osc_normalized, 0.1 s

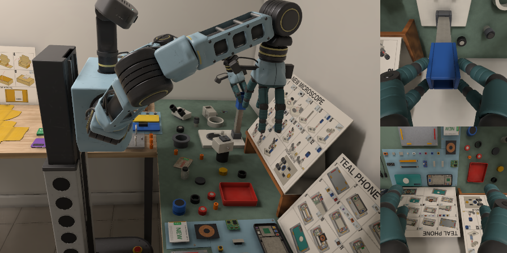R 442 -358 1227, 0 0 -100, 0 100 0, 112, tips 19 -66 131, 19 66 131, -19 66 131, -19 -66 131. L 597 254 1029, 42 0 -91, 1 100 0, 37, tips 18 26 130, 19 -27 131, -19 -27 131, -19 26 131. Base. Camera 169 -1008 1530, 14 88 -46, 99 -12 7

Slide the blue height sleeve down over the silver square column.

[0.000, 0.000, 0.000, 0.000, 0.000, 0.000, -1.00, 0.000, 0.000, 0.000, 0.000, 0.000, 0.000, 0.000, 0.000, 0.000, 0.000, 0.000, 0.000, 0.000, 0.000, -0.068, 0.000, 0.000, 0.000, 0.61, 0.000, 0.000, 0.000, 0.000, 0.000, 0.000, 0.000, 0.000, 0.000, 0.000, 0.000, 0.000, 0.000, 0.000, 0.000]
